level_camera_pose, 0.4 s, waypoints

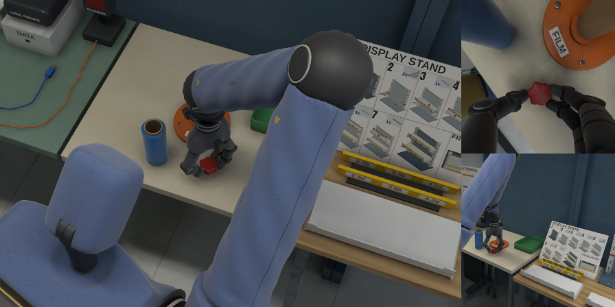R -20 1413 869, 0 100 0, 79 0 62, 33, tips 0 -29 176, 15 28 178, -15 25 177. Camera 1445, 2 84 54, 100 -2 0
R495853467500600500579500562033t500500500i500500500m500500500

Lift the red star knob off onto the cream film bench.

R495853467500600500579500562038t500497500i500503500m500503500
